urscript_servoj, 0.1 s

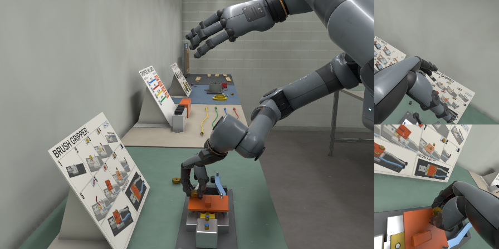R joints 49 37 -68 100 25 -100 113, 580 -109 78, -1 0 -100, 71 -71 0, 19, tips 16 28 123, 25 61 124, 6 67 125, -13 42 57. L joints 77 57 -34 119 -127 89 -54, 541 3 499, 48 -68 -55, -80 -60 5, 96, tips 17 13 122, 29 -106 123, 6 -107 125, -18 -107 121. Torso joints 685. Base. Camera 599 853 505, 0 -97 -23, -100 0 0
servoj([0.8561, 0.6419, -1.1919, 1.7522, 0.4409, -1.7528, 1.9791]) # right
rq_move(204) # right
set_thumb([0.016, 0.028, 0.123]) # right
set_index([0.025, 0.061, 0.124]) # right
set_middle([0.006, 0.067, 0.125]) # right
set_ring([-0.013, 0.042, 0.057]) # right
servoj([1.3394, 0.9961, -0.5847, 2.0721, -2.2180, 1.5490, -0.9439]) # left
rq_move(0) # left
set_thumb([0.017, 0.013, 0.122]) # left
set_index([0.029, -0.106, 0.123]) # left
set_middle([0.006, -0.107, 0.125]) # left
set_ring([-0.018, -0.107, 0.121]) # left
set_torso([0.685])
set_base([0.000, 0.000, 0.0000])

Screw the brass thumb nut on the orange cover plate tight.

servoj([0.8614, 0.5682, -1.1569, 1.6806, 0.4785, -1.8894, 2.1291]) # right
rq_move(255) # right
set_thumb([0.023, 0.060, 0.110]) # right
set_index([0.024, 0.048, 0.119]) # right
set_middle([0.006, 0.047, 0.117]) # right
set_ring([-0.013, 0.043, 0.056]) # right
servoj([1.3376, 0.9987, -0.5835, 2.0729, -2.2168, 1.5474, -0.9450]) # left
set_base([0.000, 0.000, 0.0005])
